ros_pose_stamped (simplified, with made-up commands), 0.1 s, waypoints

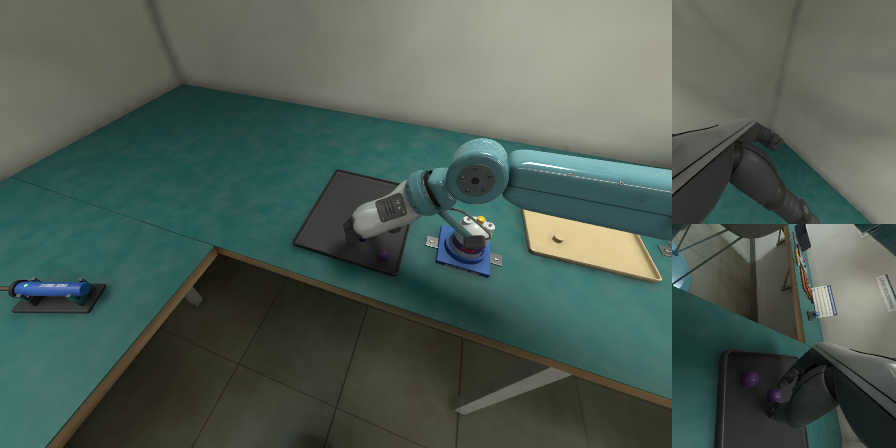R 535 -10 23, 43 20 -88, -38 92 2, 13, tips 15 27 124, 16 66 126, 6 44 74. L 531 153 432, 69 -45 -56, -57 -82 -4, 96, tips 15 12 123, 21 -106 124, 4 -106 125. Base. Camera 215 8 407, 66 7 -75, 10 -99 0
right_pose: {position: {x: 0.5354, y: -0.0102, z: 0.0228}, orientation: {x: -0.186, y: 0.952, z: 0.058, w: 0.235}}
right_gripper: {position: 0.0125}
right_thumb: {thumb_x: 0.0154, thumb_y: 0.0274, thumb_z: 0.1244}
right_index: {index_x: 0.0155, index_y: 0.0661, index_z: 0.1256}
right_middle: {middle_x: 0.0062, middle_y: 0.0436, middle_z: 0.0742}
left_pose: {position: {x: 0.5306, y: 0.1526, z: 0.4316}, orientation: {x: 0.842, y: -0.271, z: 0.450, w: 0.124}}
left_gripper: {position: 0.0960}
left_thumb: {thumb_x: 0.0151, thumb_y: 0.0119, thumb_z: 0.1231}
left_index: {index_x: 0.0212, index_y: -0.1057, index_z: 0.1242}
left_middle: {middle_x: 0.0041, middle_y: -0.1062, middle_z: 0.1253}
base: {forward: 0.0000, left: 0.0000, turn_left: 0.000}

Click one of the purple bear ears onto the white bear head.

right_pose: {position: {x: 0.5354, y: -0.0099, z: 0.0212}, orientation: {x: -0.186, y: 0.952, z: 0.058, w: 0.235}}
right_gripper: {position: 0.0129}
right_thumb: {thumb_x: 0.0156, thumb_y: 0.0271, thumb_z: 0.1247}
right_index: {index_x: 0.0154, index_y: 0.0666, index_z: 0.1257}
right_middle: {middle_x: 0.0063, middle_y: 0.0436, middle_z: 0.0734}
left_pose: {position: {x: 0.5305, y: 0.1526, z: 0.4317}, orientation: {x: 0.842, y: -0.271, z: 0.450, w: 0.124}}
base: {forward: 0.0003, left: -0.0001, turn_left: 0.000}
